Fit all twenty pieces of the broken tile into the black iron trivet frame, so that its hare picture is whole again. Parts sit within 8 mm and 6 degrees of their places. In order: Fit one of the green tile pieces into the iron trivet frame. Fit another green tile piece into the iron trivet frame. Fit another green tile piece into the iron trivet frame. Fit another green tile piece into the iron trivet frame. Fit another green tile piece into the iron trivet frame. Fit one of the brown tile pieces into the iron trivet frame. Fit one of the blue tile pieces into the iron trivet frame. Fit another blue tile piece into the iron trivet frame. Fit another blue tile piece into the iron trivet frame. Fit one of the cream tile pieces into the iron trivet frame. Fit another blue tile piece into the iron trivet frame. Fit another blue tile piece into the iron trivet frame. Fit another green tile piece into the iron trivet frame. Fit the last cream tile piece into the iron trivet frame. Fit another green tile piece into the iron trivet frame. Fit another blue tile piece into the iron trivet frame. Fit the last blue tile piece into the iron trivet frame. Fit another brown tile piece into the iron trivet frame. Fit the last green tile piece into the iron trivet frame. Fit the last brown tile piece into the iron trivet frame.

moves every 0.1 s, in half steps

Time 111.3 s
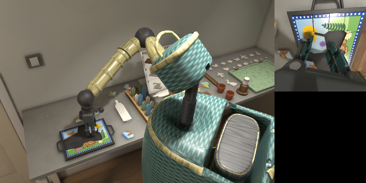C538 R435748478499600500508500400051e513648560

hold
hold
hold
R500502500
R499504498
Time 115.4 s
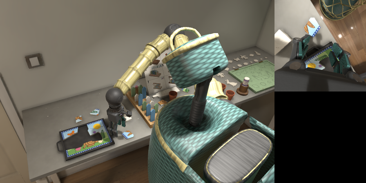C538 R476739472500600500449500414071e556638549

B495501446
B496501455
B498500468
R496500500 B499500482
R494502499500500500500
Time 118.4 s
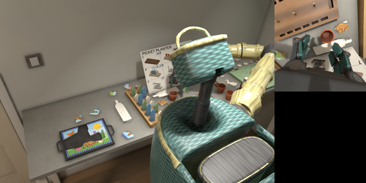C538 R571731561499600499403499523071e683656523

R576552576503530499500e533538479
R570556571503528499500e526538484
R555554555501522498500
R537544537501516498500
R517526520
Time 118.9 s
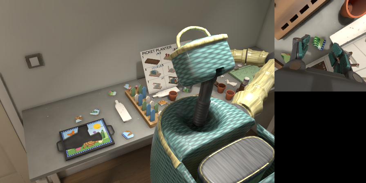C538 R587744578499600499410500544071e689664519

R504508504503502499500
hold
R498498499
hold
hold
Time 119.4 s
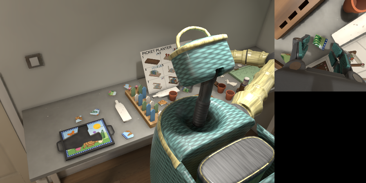C538 R588745578500600500411500545071e689664519

hold
R496498498
hold
hold
hold
R507516508500502500491
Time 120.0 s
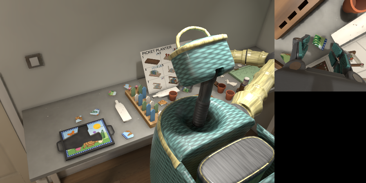C538 R588745578500600500411500545071e689664519

R512532515
R510538512
R503534504
R498526499
R499516497
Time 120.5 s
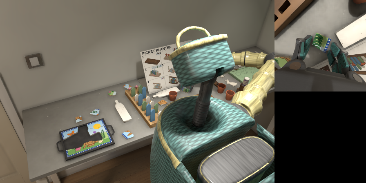C538 R590754581500600500411500546062e688665520

hold
hold
R498500499500500500479
hold
hold
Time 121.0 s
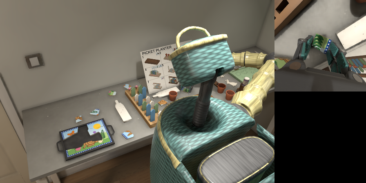C538 R590755581500600500411500546056e688666520

hold
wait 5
R499498497
hold
hold
hold
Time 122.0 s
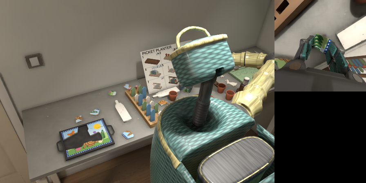C538 R590755580500600500411500546049e688666520

R500488500
R501474498
R506462496
R508456493
R490454484
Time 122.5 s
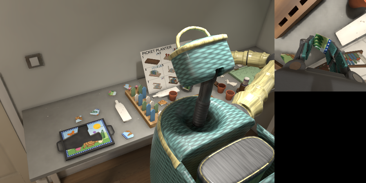C538 R591747579500600500411500546049e691665518

R467454472501496498500
R441442461501492498500
R426432451498490499500
R414434443498488499500
R413446438500488500500e452468532
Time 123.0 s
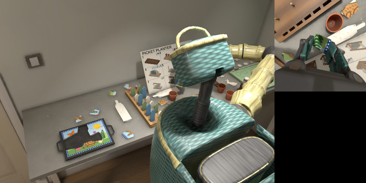C538 R575733569501600500408500539049e684657522

R408454438499488502500e447468534
R406458437499486502500
R404458436499486502500
R404456436499488502500
R404458436498486499500
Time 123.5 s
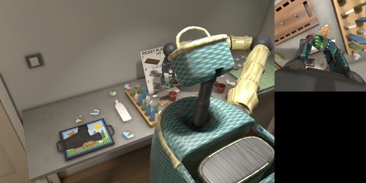C538 R548719550500600501404500527049e667645531

R406464437498486499500
R403476435499486502500
R402488433499486502500e406470531
R400496432499486502500e395474530
R399500434499486502500e393474527
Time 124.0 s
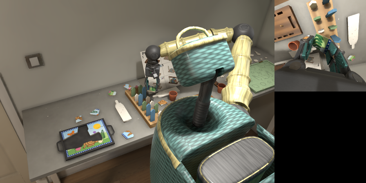C538 R524715535501600501401501515049e641634540

R397500433499486502500e388476522
R400500432499486502500
R399502434499486502500
R398506435499486502500
R401518434499486502500
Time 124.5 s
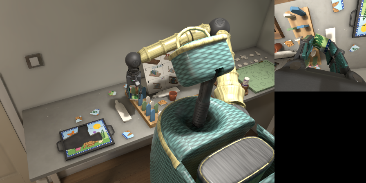C538 R494716515501600500400501500049e609628544

R403528435499488502500
R403532435499488502500
R403534435499486502500e379518495
R402536437499486502500e380520489
R402536437499486502500e383522484
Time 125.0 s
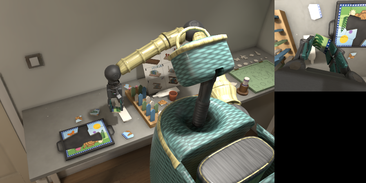C538 R468725497501600500401501488049e576630543

R403534435501486503500e384524477
R403534435501488503500
R404534438501488503500
R404534438499486502500
R402536437499486502500
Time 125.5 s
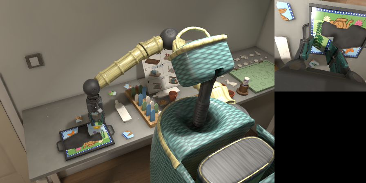C538 R445733482501600500403501477049e545637534

R402536437499486502500
R402536437501486503500
R403534435501488503500
R403534435501488503500
R405534439501486503500
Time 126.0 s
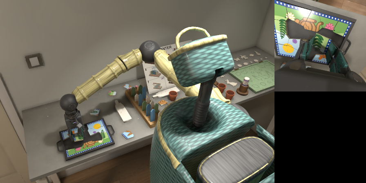C538 R416743462501600500407501464049e518647520

R423530452501490503500
R446524469499494502500
R473514487499496502500
hold
R499500502
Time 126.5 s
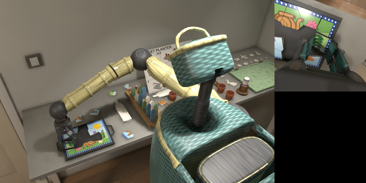C538 R407748456500600500409500460049e507654511

hold
hold
R501504503
R503508504
R501512503
R500512500
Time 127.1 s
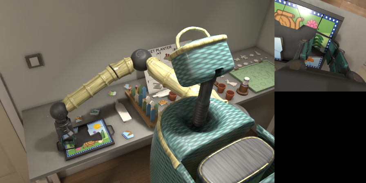C538 R407750457500600500409500460049e507655512

R499508497
R498502495
hold
hold
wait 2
R501498498
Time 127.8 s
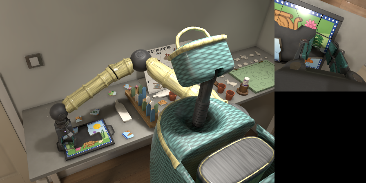C538 R407750456500600500409500460049e506656511

hold
R503500499
hold
hold
hold
R500500500500500500510
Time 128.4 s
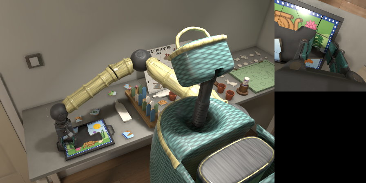C538 R407750456500600500409500460049e507655511

R500500500500500500508
hold
hold
R502494505500506500506
R507480517500518500500
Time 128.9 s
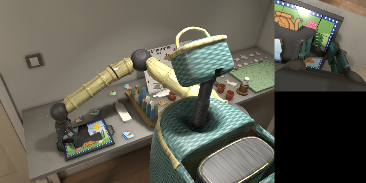C538 R407750457500600500407500463060e507655511

R514470539500534500512
R527470567502558501500
R535476587500576500506
R536488592500584500500e554466539
R536496592500584500500e549466531
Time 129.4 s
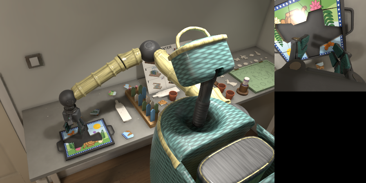C538 R414744475500600500401500516075e518647520

R535498591500584500500
R536500590500582500500
R536500592500582500500
R536500592500584500500
R536500592501584498500
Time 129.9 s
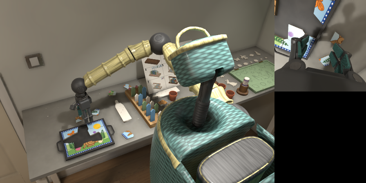C538 R425744502500600500449500586075e531640528

R536498590501582498500
R535498590500582500500
R532502583500576500500e534480513
R524508564502558501500
R514508539502536501500
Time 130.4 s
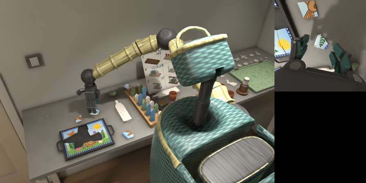C538 R433745523499600500512500599075e541636532

R508506515501516498500
hold
hold
R498500499
R500506500500500500492
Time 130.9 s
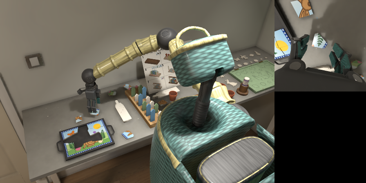C538 R434745524500600500516500599075e541636532

R500520500
R501532498
R500536500
R500532500
R500524500
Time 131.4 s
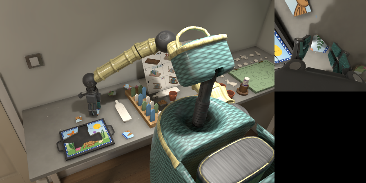C538 R434754524500600500516500599067e540640533

R500514500
R500506500
hold
R500498500500500500479
R500498500
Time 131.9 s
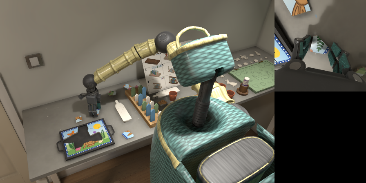C538 R434755524500600500516500599061e539641533

hold
hold
hold
hold
R498478495500494500500
R494456486500484500500
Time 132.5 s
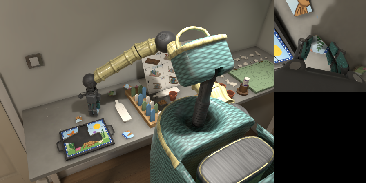C538 R433752523500600500513500599054e540640533

R483448462500460500500
R472458439500438500500
R466474429500424500500
R464486428500420500500
R467496427500418500500
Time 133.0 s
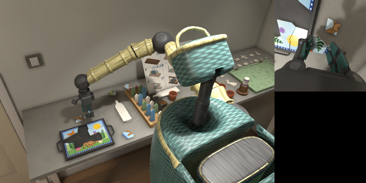C538 R426744507500600500452500588054e535640530

R465498427500418500500e462518481
R466500425500420500500e460516478
R465500427500420500500
R465500427500418500500
R467500427498418499500
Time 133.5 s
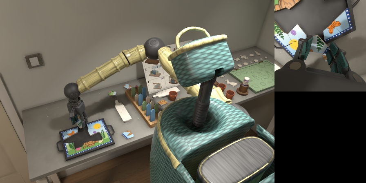C538 R416744487500600501404500529054e524645524

R468500426500420500500
R466502425499420502500
R465508427499418502500
R466516429500420500500
R475520443500436500500
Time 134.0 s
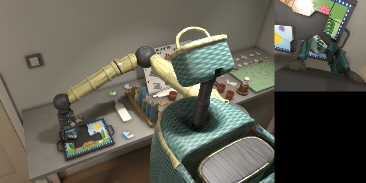C538 R408746469500600500407500462054e513654517

R482518460500456500500
R492510480500478500500
hold
hold
R500500500
R500502500
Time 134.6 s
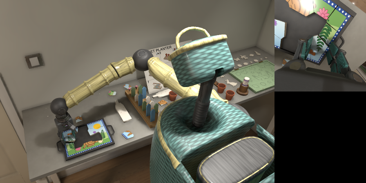C538 R406748464500600500417500444054e509657514

R500506500500498500500
R500508500
R500510500
R496508498
R493504496
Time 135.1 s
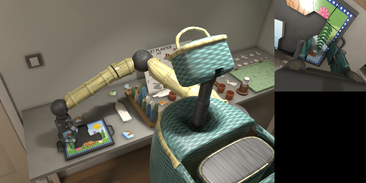C538 R405750464500600500418500443054e508658514

R493500496
hold
hold
R500498500499500502510
R501496503499502502511
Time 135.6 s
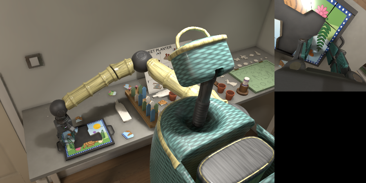C538 R404750463500600500418500443057e508658513

R508484515500510500500
R515472532500522500503
R530470560500540500500e539462529
R544474585500556500504e555462541
R549484599500566500500e563472548
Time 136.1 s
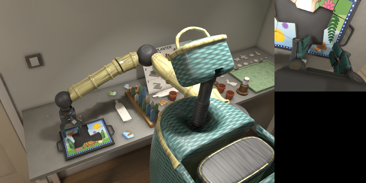C538 R410744476499600500405499469073e517651520

R550494601498568499500e564478546
R550500601498568499500
R551500599500568500500
R551500599501566498500
R550498601501566498500
